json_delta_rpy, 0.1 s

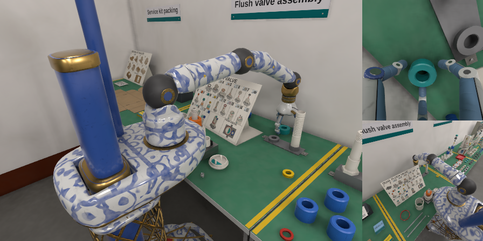R 686 -96 22, 0 1 -100, -47 88 1, 73, tips 0 -45 146, 39 22 147, -38 22 146. Base. Camera -273 -574 593, 51 73 -45, 79 -60 -8

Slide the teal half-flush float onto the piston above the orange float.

{"arm": {"position": {"x": 0.0, "y": -0.1, "z": -0.7}, "grip": 0.52}}
